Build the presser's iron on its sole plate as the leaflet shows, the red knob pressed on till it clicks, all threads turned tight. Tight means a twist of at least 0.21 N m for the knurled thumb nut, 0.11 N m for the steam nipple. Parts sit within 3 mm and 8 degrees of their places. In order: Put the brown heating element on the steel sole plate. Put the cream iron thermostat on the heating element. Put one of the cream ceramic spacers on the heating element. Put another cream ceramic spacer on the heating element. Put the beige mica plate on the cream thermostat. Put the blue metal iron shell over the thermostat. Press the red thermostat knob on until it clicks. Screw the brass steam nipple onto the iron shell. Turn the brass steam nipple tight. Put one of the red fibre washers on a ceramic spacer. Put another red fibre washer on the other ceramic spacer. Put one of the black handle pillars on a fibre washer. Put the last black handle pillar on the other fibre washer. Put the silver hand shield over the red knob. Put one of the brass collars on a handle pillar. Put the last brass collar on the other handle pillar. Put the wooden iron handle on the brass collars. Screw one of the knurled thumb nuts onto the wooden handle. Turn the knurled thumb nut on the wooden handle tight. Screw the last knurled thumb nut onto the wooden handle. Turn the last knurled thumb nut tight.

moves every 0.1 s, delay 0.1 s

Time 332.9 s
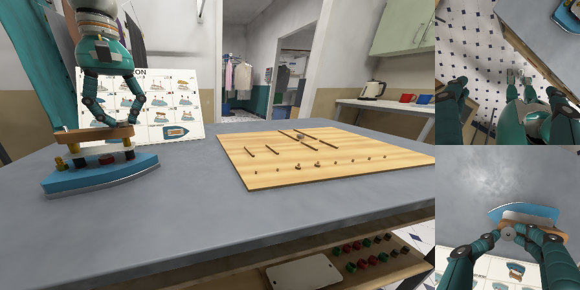C522 R448518332499600499417499444020t500481646i512518646m488517646e470454261 L432477233500600499561500579126t500575645i512426647m488426647e399448174 E448523

R500500500500521500500t500525488i500482493m500481493
R500500500500536499500i500482492m500481492
R500500500500527499500
R500500500500511500500
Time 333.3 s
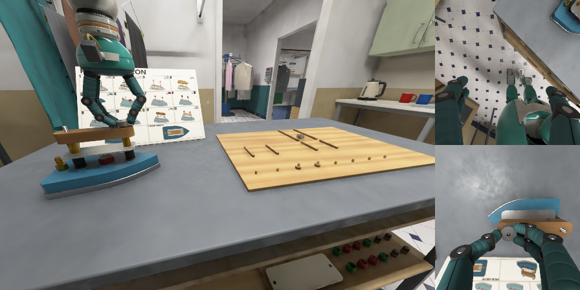C522 R448518332499600499405499469017t500482645i512517646m488516646e470455261 L432477233500600499561500579126t500575645i512426647m488426647e399448174 E448523

Ri500482493
hold
R500499500500501500500
R500500500500504500500
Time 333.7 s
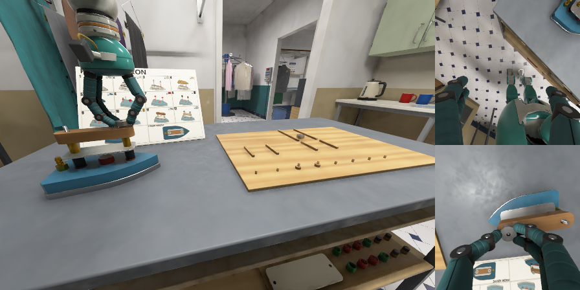C522 R448518332499600499403499478017t500482645i512517646m488516646e470455261 L432477233500600499562500579126t500575645i512426647m488426647e399448174 E448523

R500500500500508500500
R500500500500510500500
R500500500500510500500
R500500500500510500500
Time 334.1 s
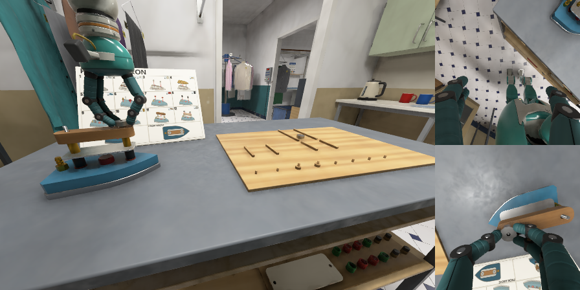C522 R448518332499600499401499488017t500482645i512517646m488516646e470455261 L432477233500600499562500579126t500575645i512426647m488426647e399448174 E448523

R500500500500510499500
R500500500500510499500
R500500500500510500500
R500500500500510500500
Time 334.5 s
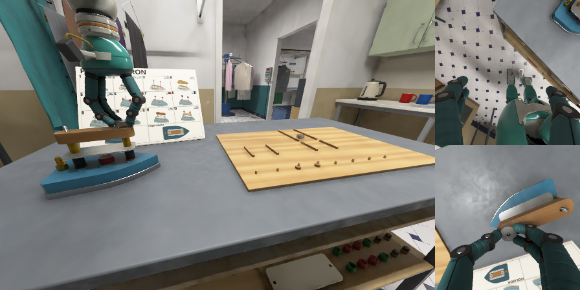C522 R448518332500600499400500502017t500482645i512517646m488516646e470456261 L432477233500600499562500579126t500575645i512426647m488426647e399448174 E448523

R500500500500510500500
R499500500500510500500
R499500500500510500500
R500500500500509500500e501497501
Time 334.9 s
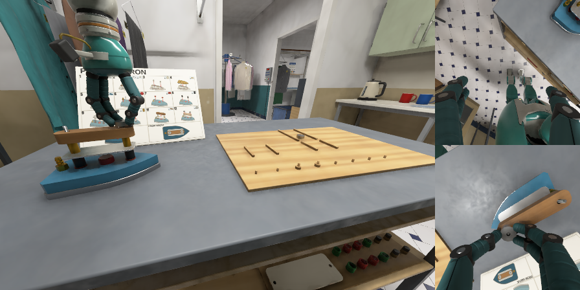C522 R448518332499600499401499516017t500482645i512517646m488516646e470456260 L432477233500600499562500579126t500575645i512426647m488426647e399448174 E448523

R500500500500509500500
R499500500500510500500
R499500500500510500500
R499500500500510500500
